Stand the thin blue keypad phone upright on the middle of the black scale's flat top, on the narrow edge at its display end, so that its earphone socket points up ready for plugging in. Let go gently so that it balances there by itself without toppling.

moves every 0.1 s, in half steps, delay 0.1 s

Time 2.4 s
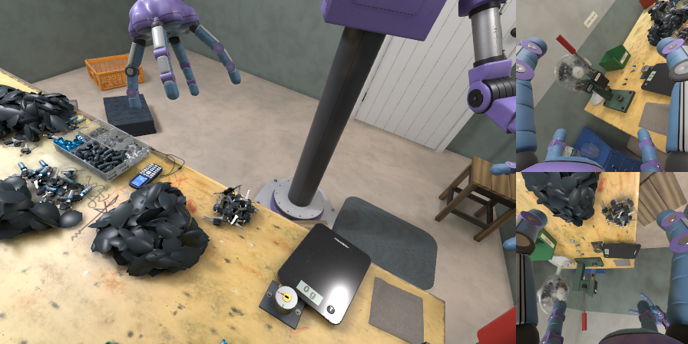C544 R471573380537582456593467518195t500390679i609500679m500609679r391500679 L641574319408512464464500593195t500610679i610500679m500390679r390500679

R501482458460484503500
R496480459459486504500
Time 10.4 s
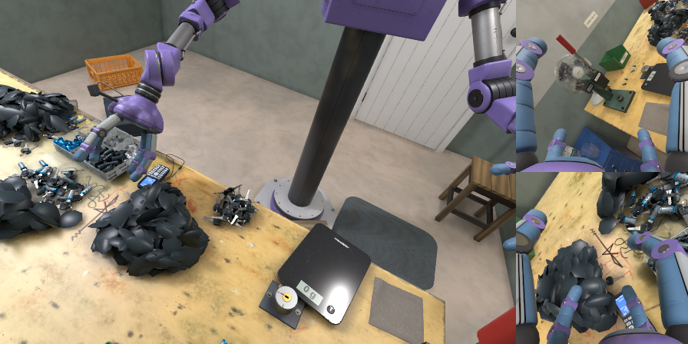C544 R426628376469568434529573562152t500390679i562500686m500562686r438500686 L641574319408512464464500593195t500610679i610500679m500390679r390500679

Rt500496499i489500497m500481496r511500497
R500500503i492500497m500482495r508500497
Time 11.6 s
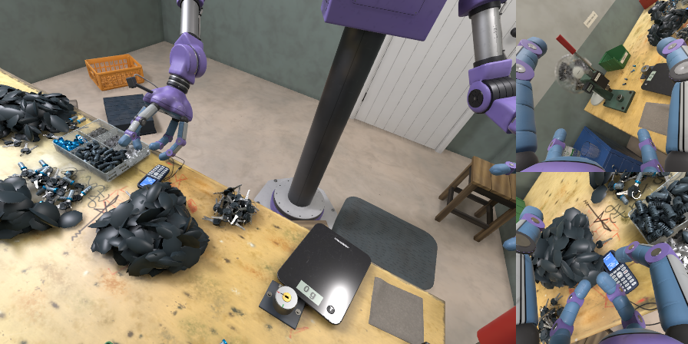C544 R444630395472570434527572564095t500385678i540500679m500500661r460500679 L641574319408512464464500593195t500610679i610500679m500390679r390500679

R506520505m500488487
Rm500489487
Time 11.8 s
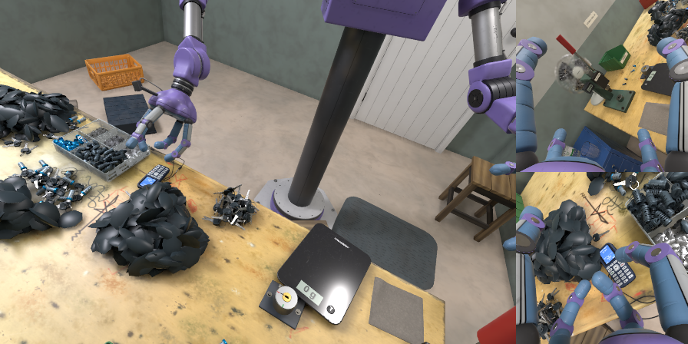C544 R446633397473570434527571565088t500385678i540500679m500493653r460500679 L641574319408512464464500593195t500610679i610500679m500390679r390500679

Rm500490486
Rm500491486
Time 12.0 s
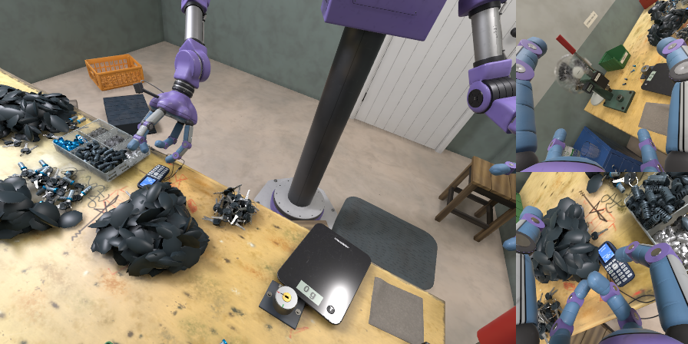C544 R446634397473570434527571565081t500385678i540500679m500486646r460500679 L641574319408512464464500593195t500610679i610500679m500390679r390500679

R498502499m500492486
R496512492m500493486
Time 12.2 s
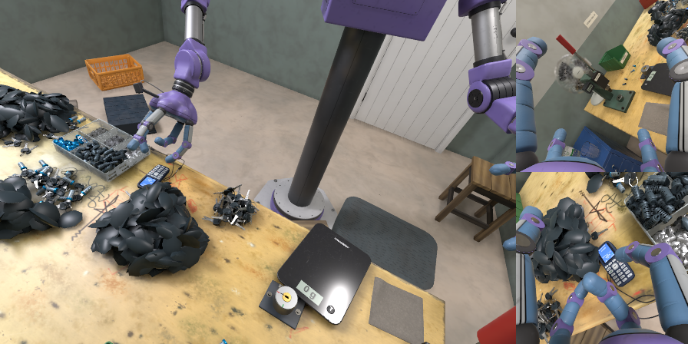C544 R446634397473570434527571565075t500385678i540500679m500480637r460500679 L641574319408512464464500593195t500610679i610500679m500390679r390500679

R492526484m500495488
R490538480501498498500m500498491
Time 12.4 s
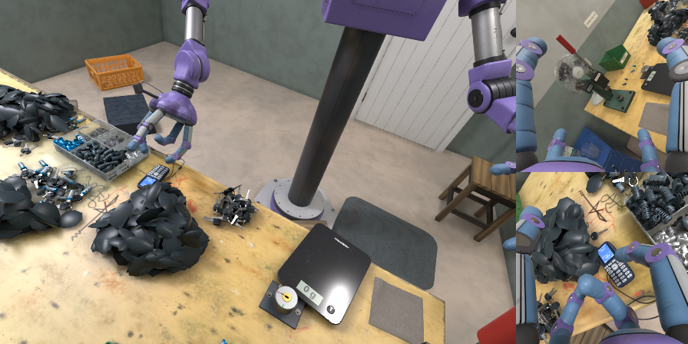C544 R446635396473570434527571565071t500385678i540500679m500475629r460500679 L641574319408512464464500593195t500610679i610500679m500390679r390500679

R490544480m500499493
R493546482m500500494
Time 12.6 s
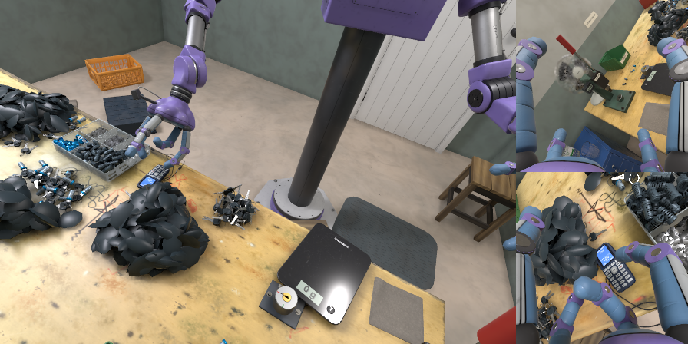C544 R444639394474571435527571566068t500385678i540500679m500473622r460500679 L641574319408512464464500593195t500610679i610500679m500390679r390500679

R497546488m500501494
R498540493499500502500m500501495
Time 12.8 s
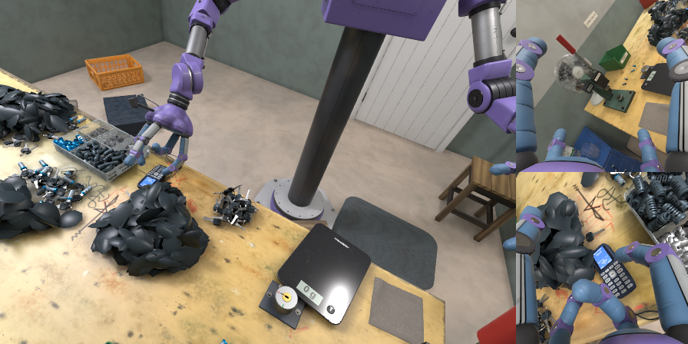C544 R444644392474571435527570566068t500385678i540500679m500473618r460500679 L641574319408512464464500593195t500610679i610500679m500390679r390500679

R498532499
R500524500
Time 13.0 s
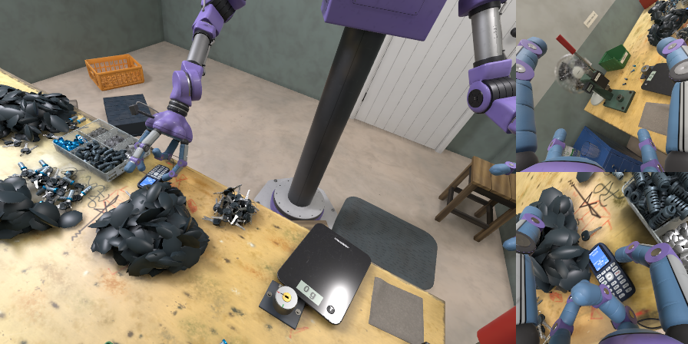C544 R443648391474571434526571566069t500385678i540500679m500474615r460500679 L641574319408512464464500593195t500610679i610500679m500390679r390500679

R500518500
hold
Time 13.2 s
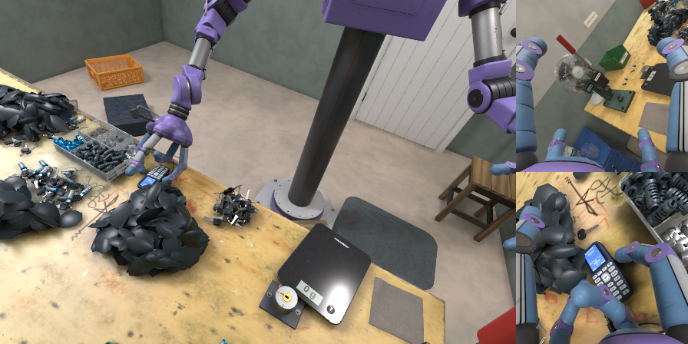C544 R443650391474571434526571566069t500385678i540500679m500474614r460500679 L641574319408512464464500593195t500610679i610500679m500390679r390500679

hold
Ri500503500r499503500
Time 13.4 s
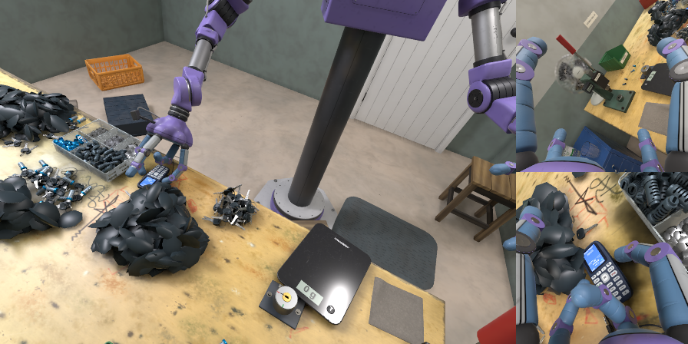C544 R443651391474570434526571565069t500385678i540498679m500474614r461499679 L641574319408512464464500593195t500610679i610500679m500390679r390500679

Ri501505500r498504500
Ri501506499r497506500
R499496502i501507500r497506501
R500490503i501507500r497506501
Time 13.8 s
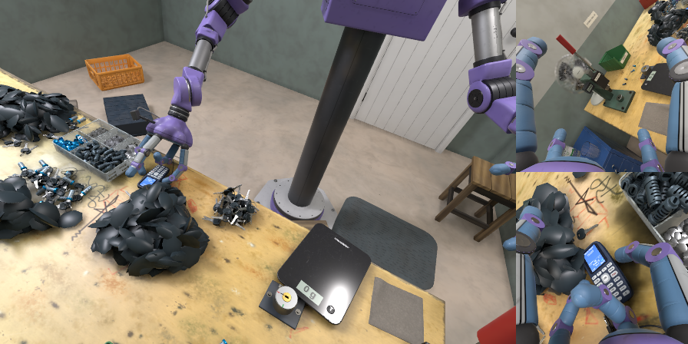C544 R443651391474570434526571565069t500385678i540500679m500474614r461500678 L641574319408512464464500593195t500610679i610500679m500390679r390500679

Ri500498501r501498501
R500498500i499493501r502495500
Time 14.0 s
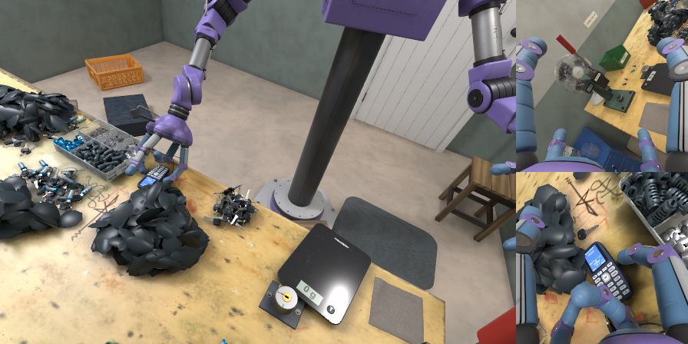C544 R443650391474571434526571566069t500385678i540505679m500474614r458504679 L641574319408512464464500593195t500610679i610500679m500390679r390500679

R498502499i499494501r502495500
R500504500i500499500r501499500
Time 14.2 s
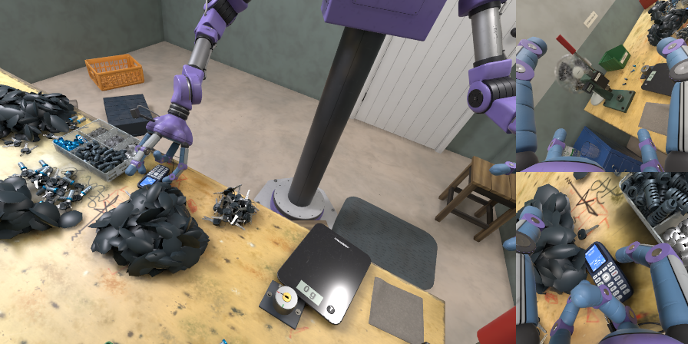C544 R443650391474571434526571566069t500385678i540499679m500474614r460500679 L641574319408512464464500593195t500610679i610500679m500390679r390500679

R500504500
hold
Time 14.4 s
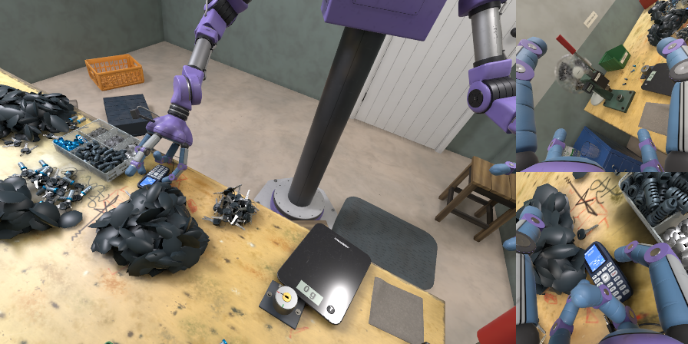C544 R443651391474571434526571566069t500385678i540499679m500474614r460499679 L641574319408512464464500593195t500610679i610500679m500390679r390500679

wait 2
Rt500510502i492500501r509500501
Rt500534510
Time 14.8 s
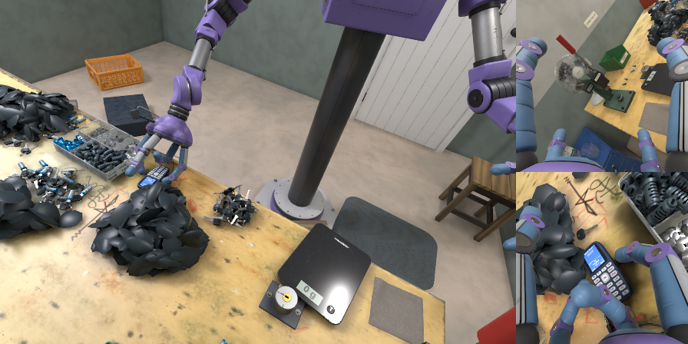C544 R443651391474571434526571566069t500385678i540500679m500474614r460500679 L641574319408512464464500593195t500610679i610500679m500390679r390500679

Rt500535509i491500500r510500500
Rt500535505i492500499r507500499
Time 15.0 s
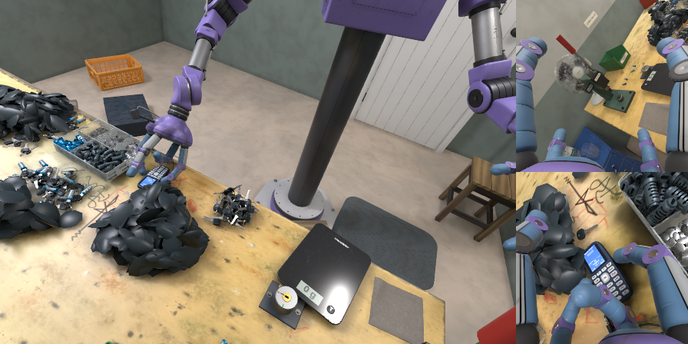C544 R443651391474571434526571566057t500397682i535500680m500474614r466500680 L641574319408512464464500593195t500610679i610500679m500390679r390500679

Rt500534500i489500497r509501497
Rt500529498i486501496r513501495
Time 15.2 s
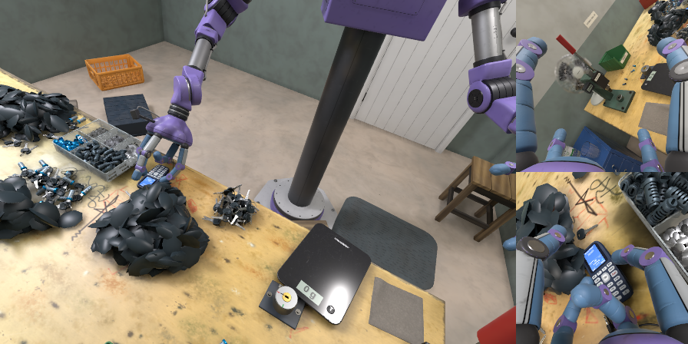C544 R443651391474571434526571566032t500422687i533500681m500474614r468500681 L641574319408512464464500593195t500610679i610500679m500390679r390500679

Rt500524496i485501495r516502493
Rt500516495i483501493r517502493
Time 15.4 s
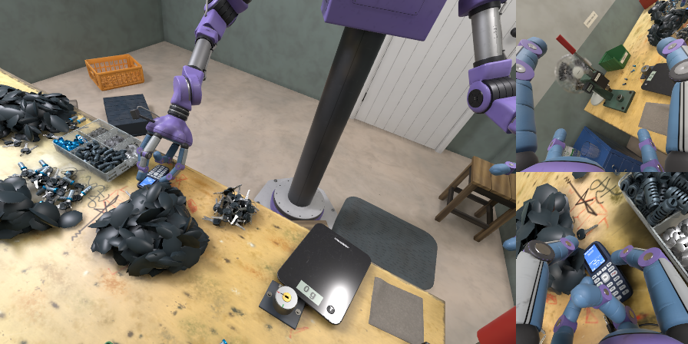C544 R443651391474571434526571566011t500444686i532500681m500474614r468500681 L641574319408512464464500593195t500610679i610500679m500390679r390500679

Rt500512494r517502492
hold
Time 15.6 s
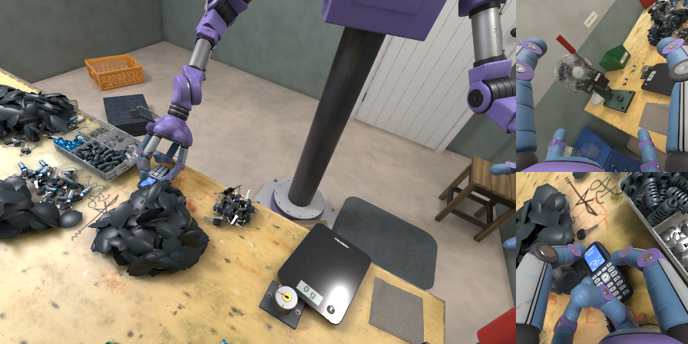C544 R443651391474571434526571566000t500456683i532500681m500474614r468500681 L641574319408512464464500593195t500610679i610500679m500390679r390500679

hold
hold
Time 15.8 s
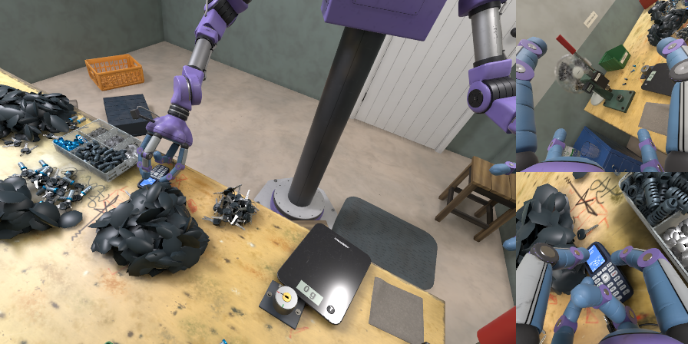C544 R443651391474571434526571566000t500462680i532500681m500474614r469501681 L641574319408512464464500593195t500610679i610500679m500390679r390500679

R502500504
R504500508
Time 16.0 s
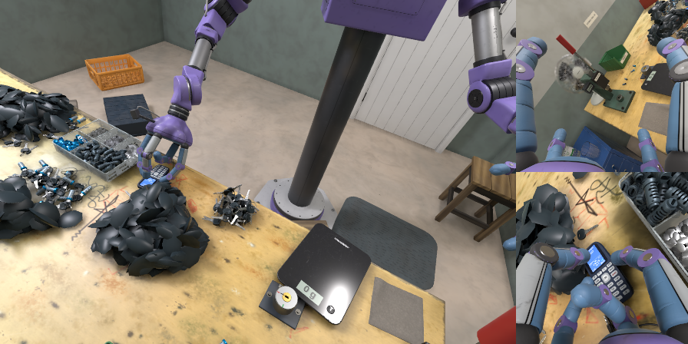C544 R443651391474571434526571566000t500462679i532500681m500474614r469501680 L641574319408512464464500593195t500610679i610500679m500390679r390500679

R506500515
R510498520
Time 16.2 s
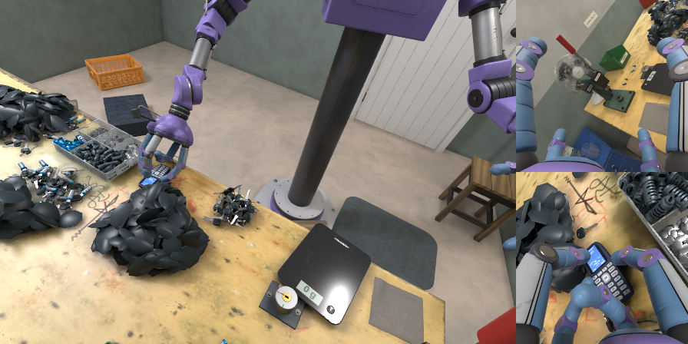C544 R444651392474571434526571565000t500462679i532500681m500474614r469501680 L641574319408512464464500593195t500610679i610500679m500390679r390500679

R510498523
R512496521
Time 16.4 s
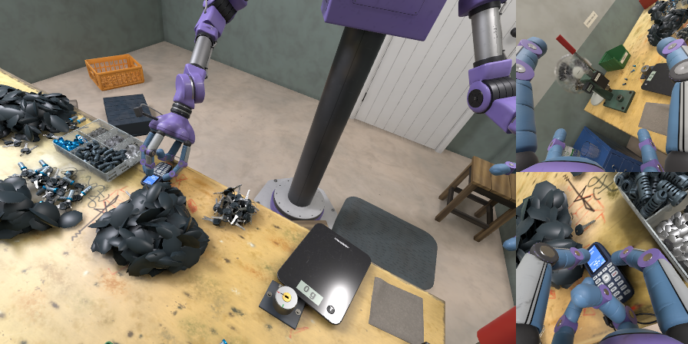C544 R445650395474571434526571566000t500462679i532501681m500474614r469502680 L641574319408512464464500593195t500610679i610500679m500390679r390500679

R508488519
R508478516
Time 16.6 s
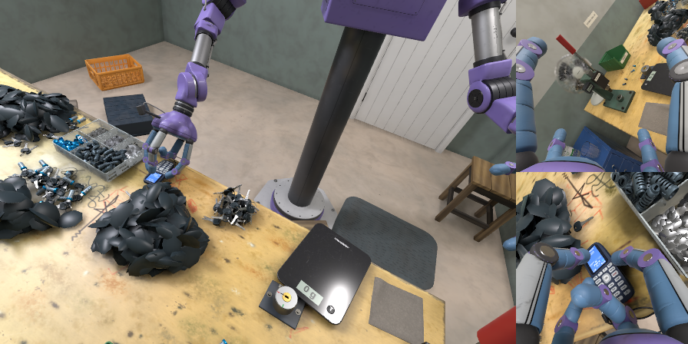C544 R446650397474571434526571566000t500462679i532501681m500474614r469502680 L641574319408512464464500593195t500610679i610500679m500390679r390500679

R504466511
R502454504
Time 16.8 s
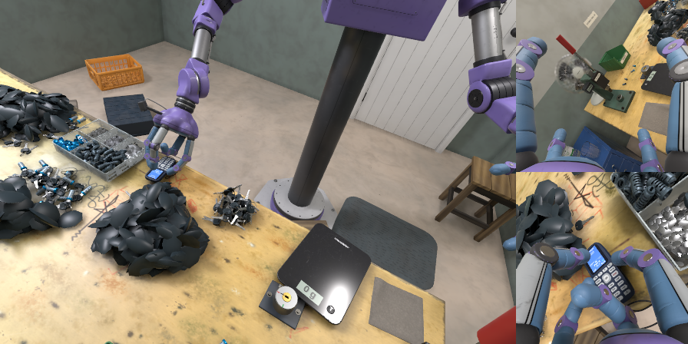C544 R447647398474570434526571565000t500462679i532501681m500474614r469502680 L641574319408512464464500593195t500610679i610500679m500390679r390500679

R502446501
R502446501
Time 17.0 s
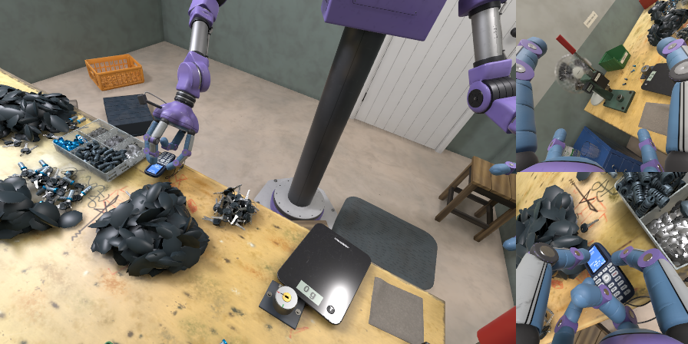C544 R447642399474570434526571565000t500462679i532501681m500474613r469502680 L641574319408512464464500593195t500610679i610500679m500390679r390500679

R501464498
hold
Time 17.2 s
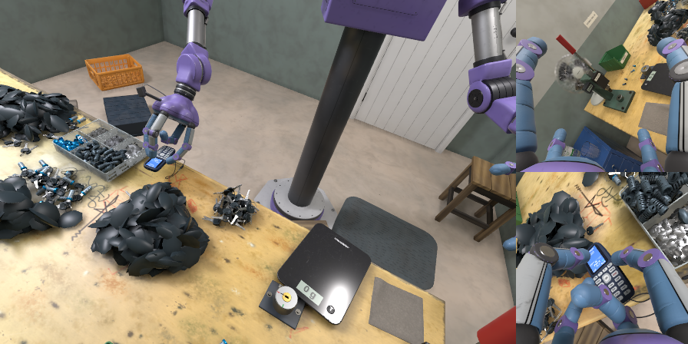C544 R447636399474570434526571566000t500462679i532501681m500474613r469502680 L641574319408512464464500593195t500610679i610500679m500390679r390500679

R500498500
hold
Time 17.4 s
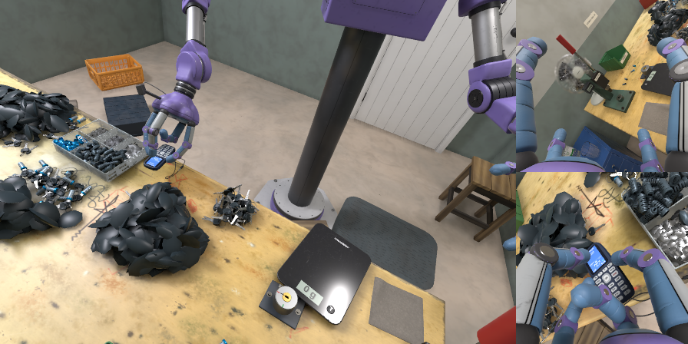C544 R447636399474571434526571566000t500462679i532501681m500474613r469502680 L641574319408512464464500593195t500610679i610500679m500390679r390500679

hold
R505476496
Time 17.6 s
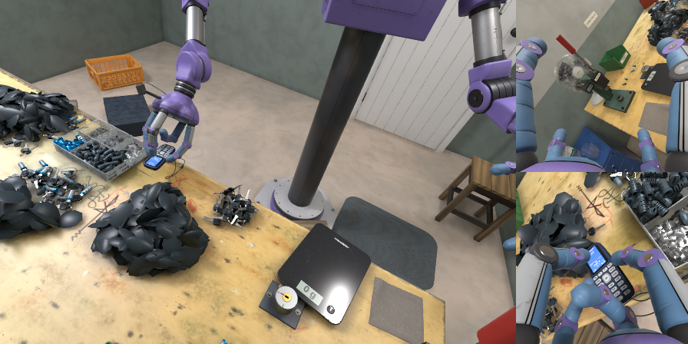C544 R447636399474571434526571566000t500462679i532501681m500474613r469502680 L641574319408512464464500593195t500610679i610500679m500390679r390500679

R510454493
R528442483500502493500
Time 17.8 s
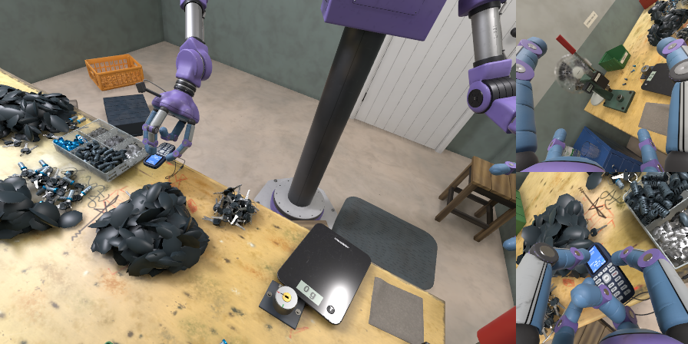C544 R448632398474570434526571565000t500462679i532501681m500474613r469502680 L641574319408512464464500593195t500610679i610500679m500390679r390500679

R547436470497510480500
R560438463495516466500
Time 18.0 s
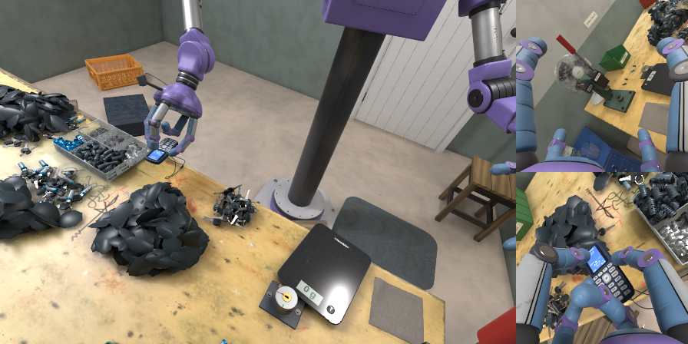C544 R451626396475571434530570565000t500462679i532501681m500474613r469503680 L641574319408512464464500593195t500610679i610500679m500390679r390500679

R564450461496522455500
R560464463499524452500
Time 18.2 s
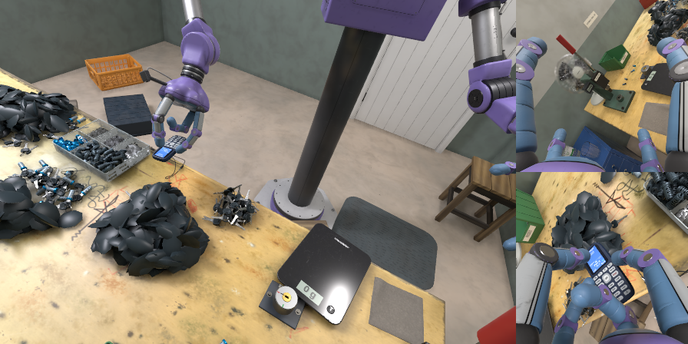C544 R458620392481573434543566561000t500462679i532501681m500474613r469503680 L641574319408512464464500593195t500610679i610500679m500390679r390500679

R560472463499522454500
R562478461498520459500
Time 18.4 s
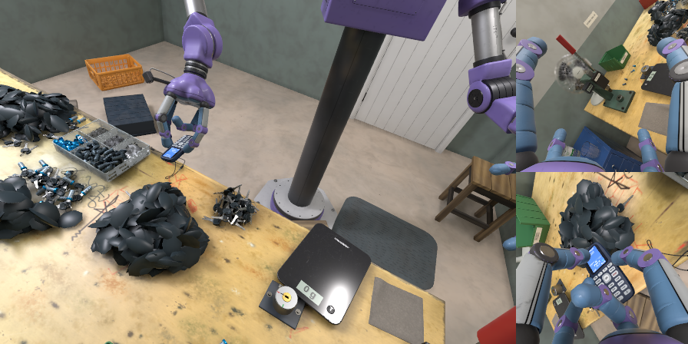C544 R465617389488576436560557556000t500462679i532501681m500474613r469503680 L641574319408512464464501593195t500610679i610500679m500390679r390500679

R566482459498522459500
R568482459501522458500
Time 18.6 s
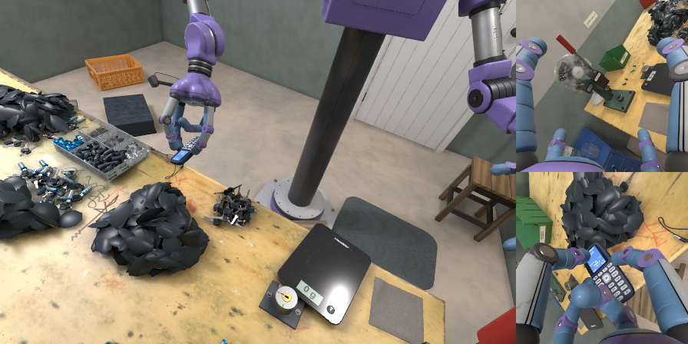C544 R472614384494577436572547551000t500462679i532501681m500474613r469503680 L641574319408512464464500593195t500610679i610500679m500390679r390500679

R571484456504522458500
R575486454504522458500
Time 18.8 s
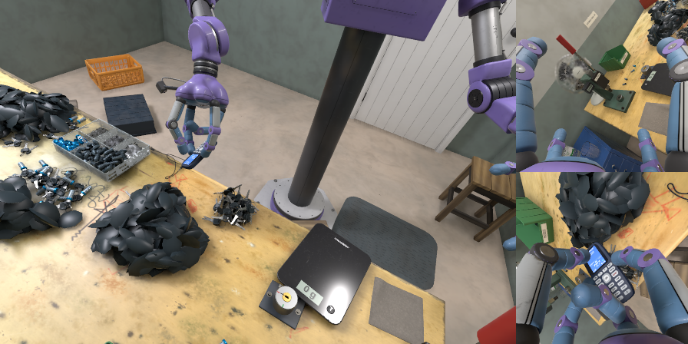C544 R479613380501578437583535545000t500462679i532501681m500474613r469502680 L641574319408512464464500593195t500610679i610500679m500390679r390500679

R579488452507524458500
R584490448510526457500
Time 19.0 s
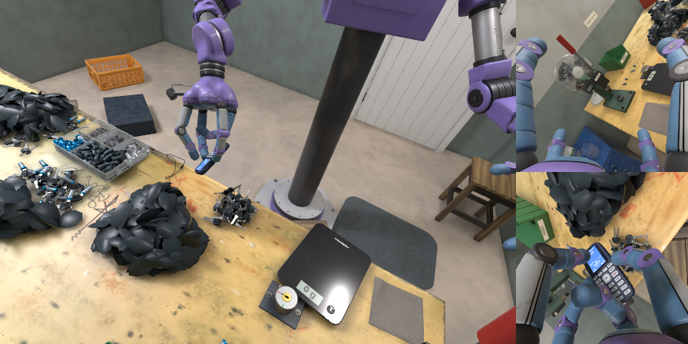C544 R488611375508578439590520538000t500462679i532501681m500474613r469502680 L641574319408512464464500593195t500610679i610500679m500390679r390500679

R589492444511528456500
R592496444515528454500
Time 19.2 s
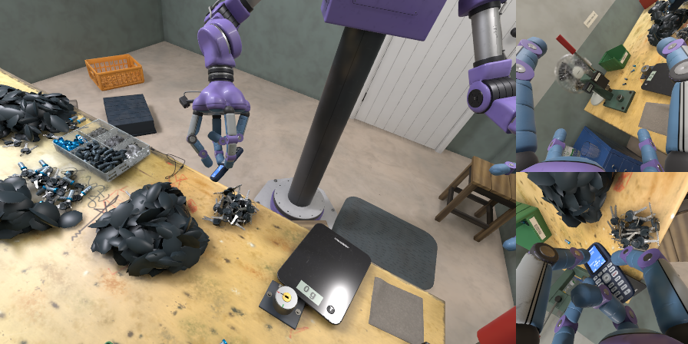C544 R497610370515579441596503529000t500462679i532501681m500474613r469502680 L641574319408512464464500593195t500610679i610500679m500390679r390500679

R593498442516528455500
R593502442518528456500
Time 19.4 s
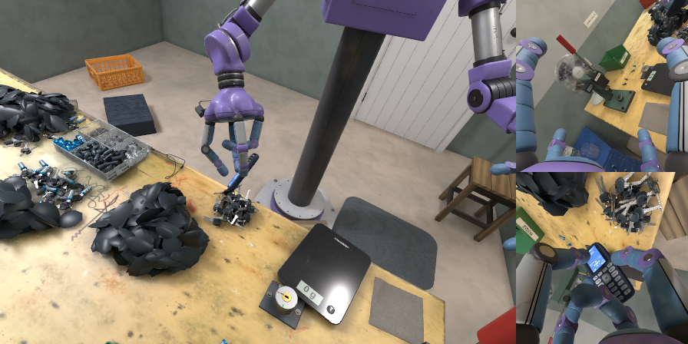C544 R507610364523579443597485519000t500462679i532501681m500474613r469502680 L641574319408512464464500593195t500610679i610500679m500390679r390500679

R593504442519528454500
R592508444522526454500
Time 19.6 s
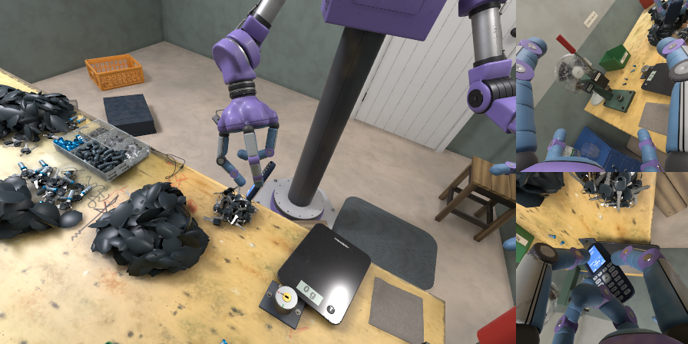C544 R517610358530578446595468507000t500462679i532501681m500474613r469502680 L641574319408512464464500593195t500610679i610500679m500390679r390500679

R589512444525526456500
R584514448526526459500
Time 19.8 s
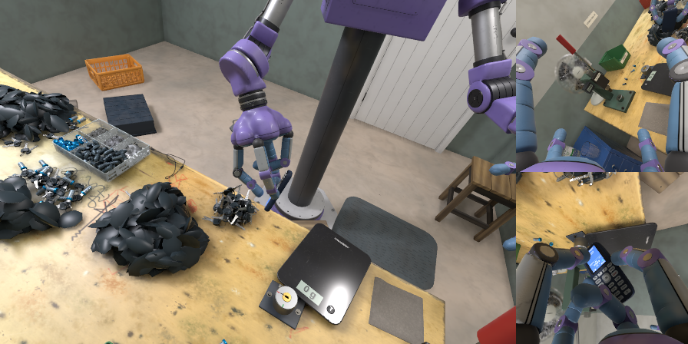C544 R527611352539577449588453495000t500462679i532501681m500474613r469502680 L641574319408512464464500593195t500610679i610500679m500390679r390500679

R583518450527528460500
R580522450530526460500
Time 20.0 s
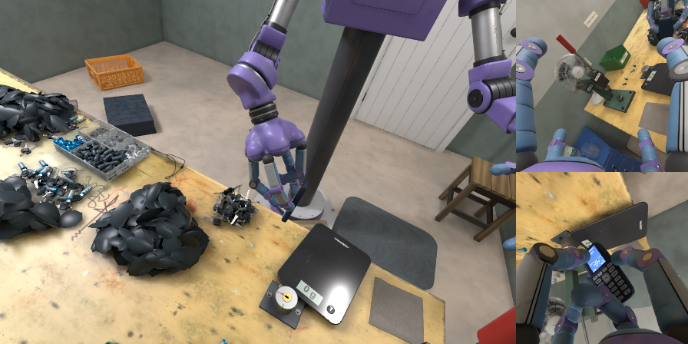C544 R537613346545576453579441481000t500462679i532500681m500474613r469502680 L641574319408512464464500593195t500610679i610500679m500390679r390500679

R580528450528524463500
R582538451523518472500
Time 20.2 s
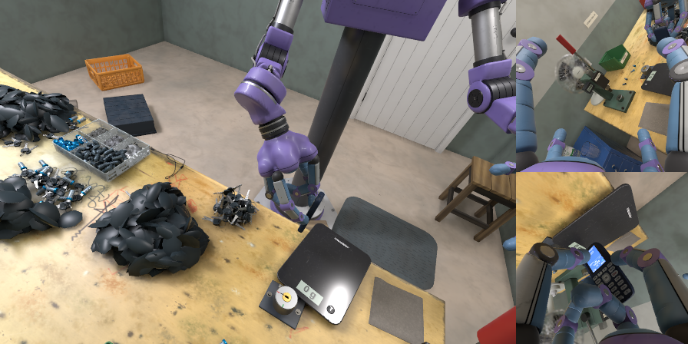C544 R546616341552574457567433467000t500462679i532500681m500474613r469502680 L641574319408512464464500593195t500610679i610500679m500390679r390500679

R580546453515512484500
R567554460506506492500
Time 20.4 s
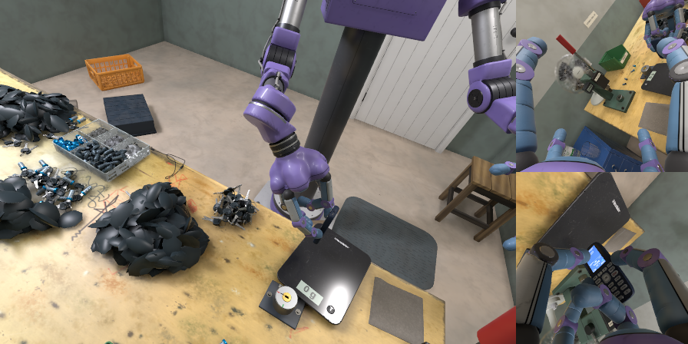C544 R555620336556572460558431458000t500462679i532500681m500474613r469502680 L641574319408512464464500593195t500610679i610500679m500390679r390500679

R546558472
R524552485
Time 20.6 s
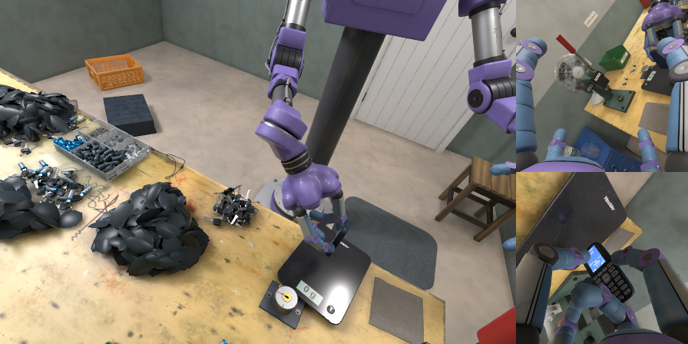C544 R560624333558571460556430456000t500462679i532500681m500474613r469502680 L641574319408512464463500593195t500610679i610500679m500390679r390500679

R509538494
R500520500
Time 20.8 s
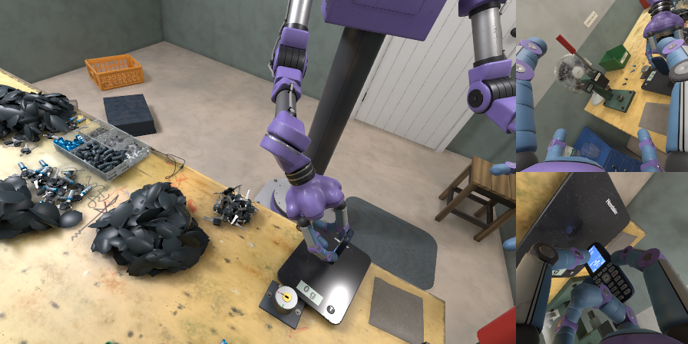C544 R564631331558571460556430456000t500462679i532500681m500474613r469502680 L641574319408512464464500593195t500610679i610500679m500390679r390500679

hold
hold
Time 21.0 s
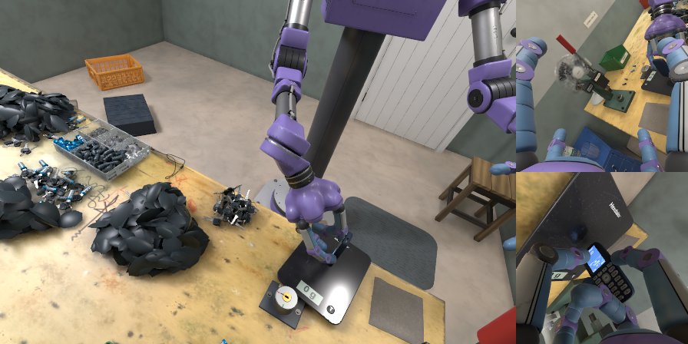C544 R564633331558571460556430456000t500462679i532500681m500474613r469502680 L641574319408512464464500593195t500610679i610500679m500390679r390500679

hold
R498500499
hold
R498504499
